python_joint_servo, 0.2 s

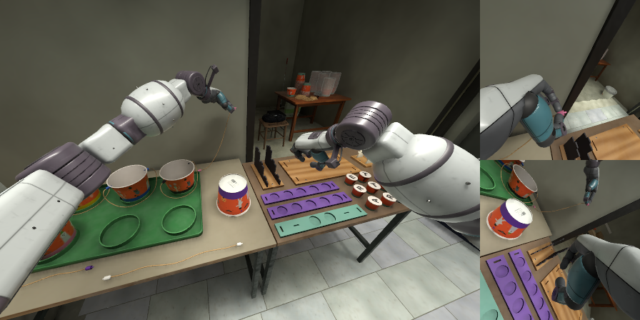R joints 75 53 -35 124 49 -85 5, 704 -252 1066, 28 -29 -91, 79 61 5, 10, tips 24 36 133, 26 79 135, 9 54 93. L joints 105 26 -59 67 71 -56 62, 1008 34 1161, 7 -71 -70, -98 -18 8, 0, tips 25 -45 133, 28 -69 135, 9 -55 79. Torso joints 443. Base. Head 0 35. Camera 222 0 1415, 82 0 -57, 0 -100 0
right.servo_j([1.314, 0.923, -0.609, 2.166, 0.853, -1.475, 0.082])
right.gripper.move(0.010)
right.move_thumb(0.024, 0.036, 0.133)
right.move_index(0.026, 0.079, 0.135)
right.move_middle(0.009, 0.054, 0.093)
left.servo_j([1.840, 0.460, -1.027, 1.172, 1.231, -0.984, 1.086])
left.gripper.move(0.000)
left.move_thumb(0.025, -0.045, 0.133)
left.move_index(0.028, -0.069, 0.135)
left.move_middle(0.009, -0.055, 0.079)
torso.move(0.443)
base.move(0.000, 0.000, 0.000)
head.move(0.002, 0.610)

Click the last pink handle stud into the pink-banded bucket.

right.servo_j([1.327, 0.915, -0.630, 2.193, 0.800, -1.473, 0.063])
right.move_middle(0.008, 0.055, 0.093)
left.servo_j([1.817, 0.518, -0.964, 1.243, 1.217, -0.942, 1.220])
left.move_thumb(0.025, -0.053, 0.129)
left.move_index(0.029, -0.061, 0.131)
